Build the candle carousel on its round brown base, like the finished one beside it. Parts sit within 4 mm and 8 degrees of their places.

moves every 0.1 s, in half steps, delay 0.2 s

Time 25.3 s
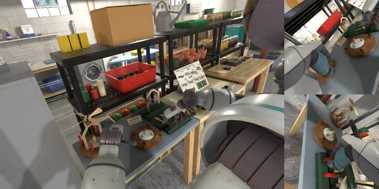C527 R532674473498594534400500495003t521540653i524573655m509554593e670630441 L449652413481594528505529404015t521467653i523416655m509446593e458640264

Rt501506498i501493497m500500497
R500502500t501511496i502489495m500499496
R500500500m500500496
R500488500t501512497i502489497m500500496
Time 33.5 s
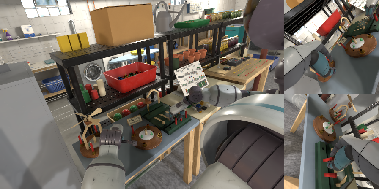C527 R544674482498594534400500495012t521535653i523581655m509554593e680624441 L449652413481594528505529404015t521467653i523416655m509446593e458640264

Ri500494500
Rt500505500i501494500
Rt500505500i501494500
Rt500505500i501494500
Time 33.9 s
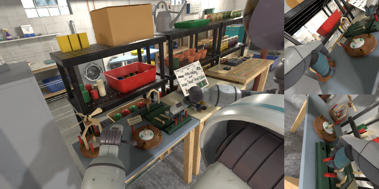C527 R544674482498594534400500495004t521541653i524575655m509554593e680624441 L449652414481594528505529404015t521467653i523416655m509446593e458640264

Rt500501499i500497499
R502502501t501505498i501494498m500500498
Rt501510496i501490496m500499496
Rt501513496i502488496
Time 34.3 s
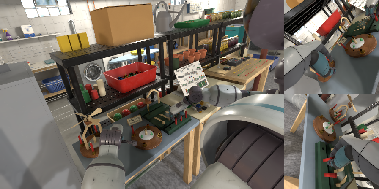C527 R544674483498594534400500495001t521542653i524572655m509554592e680624441 L449652413481594528505529404015t521467653i523416655m509446593e458640264

R500498500m500500496
R500486500m500500496
R500474500m500500496
R500462500m500500496
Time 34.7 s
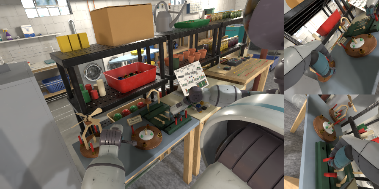C527 R544673483498594534400500495000t521543653i524572655m509554588e680624441 L449652414481594528505529404015t521467653i523416655m509446593e458640264

R496458499
R480454500500494500500t502512497m500500496
R457456499500490500500
R428460501500486500500m500500496
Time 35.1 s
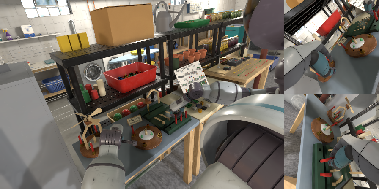C527 R543665483498594534400500494000t521543653i524572655m509554583e679622443 L449652413481594528505529404015t521467653i523416655m509446593e458640264

R406468501498482499500
R393478502500480500500
R390484500500482500500m500502499
R391494498500482500500
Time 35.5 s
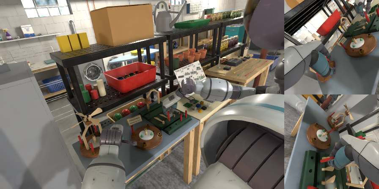C527 R525658483494594533402500482000t521543653i524572655m509554580e662622449 L449652414481594528505529404015t521467653i523416655m509446593e458640264

R391496501502482501500
R394506501502480501500
R404512500502482501500
R426518501500486500500
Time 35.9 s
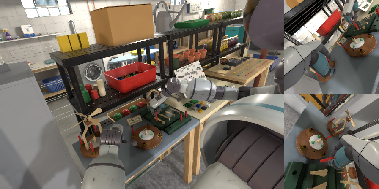C527 R503658483490594532405500469000t521543653i524572655m509556579e640623452 L449652413481594528505529404015t521467653i523416655m509446593e458640264

R451524500500490500500
R478524499
R496520499500498503500
hold
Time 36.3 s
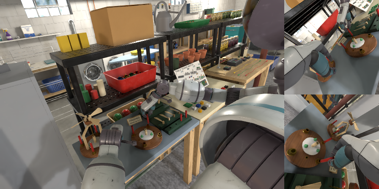C527 R491662483488594531407501462000t521543653i524572655m509556579e628624452 L449652414481594528505529404015t521467653i523416655m509446593e458640264

hold
hold
hold
R500504503499500504500e509500501
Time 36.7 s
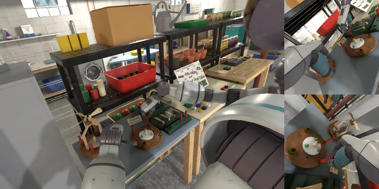C527 R491663483487594531408499462000t521543653i524572655m509556579e629624451 L449652414481594528505529404015t521467653i523416655m509446593e458640264

R502506504499500509500
R502510504
R500508500
R500510500
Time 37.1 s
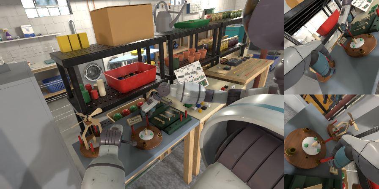C527 R491664483483594531408496462000t521543653i524572655m509556579e631625451 L449652414481594528505529404015t521467653i523416655m509446593e458640264

R500512500
R500510500
hold
hold
